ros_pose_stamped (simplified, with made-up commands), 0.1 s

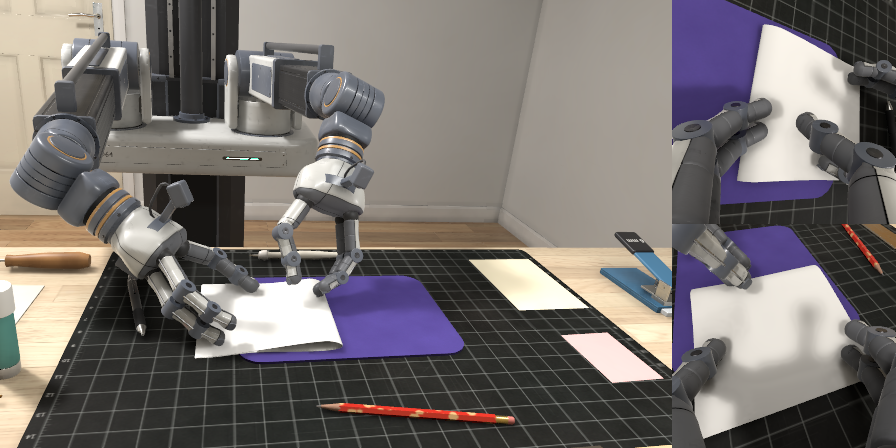R 795 97 21, 28 80 -53, 95 -29 7, 98, tips 0 -58 146, 12 57 146, -12 57 147. L 772 187 41, 58 -27 -77, 7 -92 38, 21, tips 0 19 146, 12 -18 146, -12 -21 148. Camera 1343 90 329, -91 20 -35, 18 98 8
right_pose: {position: {x: 0.7952, y: 0.0970, z: 0.0215}, orientation: {x: -0.691, y: -0.534, z: -0.408, w: 0.266}}
right_gripper: {position: 0.0981}
right_thumb: {thumb_x: 0.0000, thumb_y: -0.0582, thumb_z: 0.1458}
right_index: {index_x: 0.0115, index_y: 0.0572, index_z: 0.1464}
right_middle: {middle_x: -0.0115, middle_y: 0.0568, middle_z: 0.1468}
left_pose: {position: {x: 0.7716, y: 0.1866, z: 0.0408}, orientation: {x: 0.936, y: 0.094, z: 0.292, w: 0.175}}
left_gripper: {position: 0.0214}
left_thumb: {thumb_x: 0.0000, thumb_y: 0.0188, thumb_z: 0.1456}
left_index: {index_x: 0.0115, index_y: -0.0180, index_z: 0.1463}
left_middle: {middle_x: -0.0115, middle_y: -0.0213, middle_z: 0.1478}

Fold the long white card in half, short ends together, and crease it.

right_pose: {position: {x: 0.7953, y: 0.0964, z: 0.0167}, orientation: {x: -0.689, y: -0.539, z: -0.410, w: 0.257}}
right_gripper: {position: 0.0983}
right_thumb: {thumb_x: 0.0000, thumb_y: -0.0582, thumb_z: 0.1462}
right_index: {index_x: 0.0115, index_y: 0.0573, index_z: 0.1462}
right_middle: {middle_x: -0.0115, middle_y: 0.0574, middle_z: 0.1472}
left_pose: {position: {x: 0.7479, y: 0.1858, z: 0.0371}, orientation: {x: 0.935, y: 0.096, z: 0.291, w: 0.178}}
left_gripper: {position: 0.0208}
left_thumb: {thumb_x: 0.0000, thumb_y: 0.0188, thumb_z: 0.1460}
left_index: {index_x: 0.0115, index_y: -0.0183, index_z: 0.1464}
left_middle: {middle_x: -0.0115, middle_y: -0.0194, middle_z: 0.1478}
